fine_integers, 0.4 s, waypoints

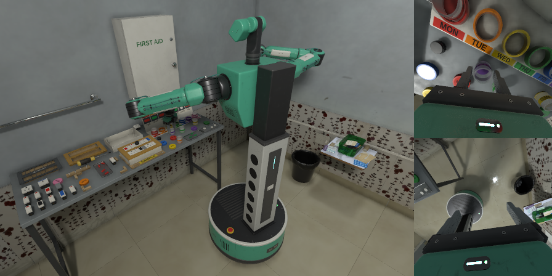R 404 -363 1075, 0 0 -100, -1 -100 0, 110. L 525 319 792, -1 -1 -100, 49 -87 0, 50. Base. Camera -867 780 1605, 75 -40 -53, -49 -87 -3
40426,-36262,107533,31388,-131,57,11000,52547,31887,79160,30322,7979,-111,4999,0,0,0

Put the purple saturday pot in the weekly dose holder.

40404,-36309,107526,31418,-9,-17,11000,52568,31923,79187,30309,7981,-68,3699,25,-73,-2
